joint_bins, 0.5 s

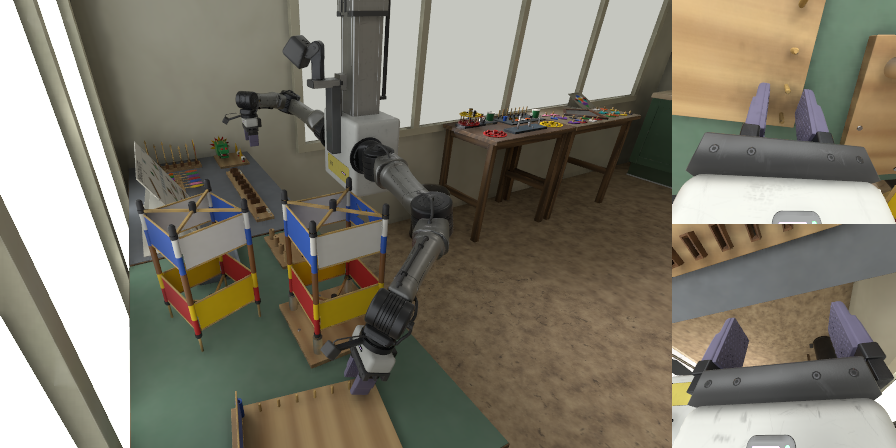R joints 142 82 -122 129 -73 100 -133, 342 -388 196, 0 0 -100, 0 -100 0, 94. L joints 83 87 -94 51 112 -67 -48, 389 817 32, 34 -4 -94, -12 -99 0, 32. Torso joints 140. Camera 620 1275 676, -33 -81 -48, -92 38 -1

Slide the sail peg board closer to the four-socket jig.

128 128 128 128 128 128 128 255 128 128 128 128 128 128 128 0 128
